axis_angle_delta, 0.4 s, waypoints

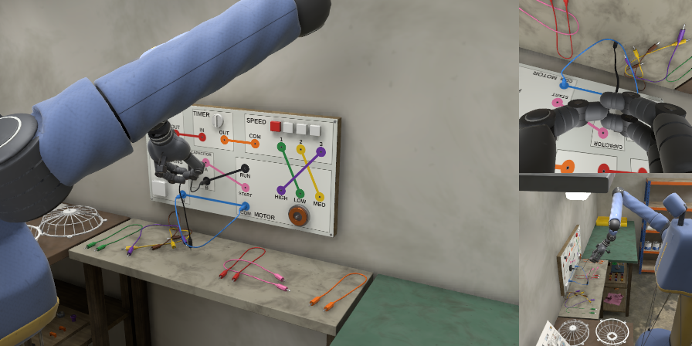R 702 -53 1085, 60 12 -79, -26 96 -5, 0, tips 0 -9 159, 15 3 160, -15 5 161. Base. Camera -398 -933 1526, 83 48 -29, 50 -87 -1

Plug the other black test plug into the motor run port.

position: 0.5 -1.5 1.3; rotation: -0.62 0.77 -0.16 3.1; thumb: 0.0 0.6 -0.4; index: 0.0 -0.4 -0.3; middle: 0.0 -0.6 -0.4
base: 0.0 0.0 0.0
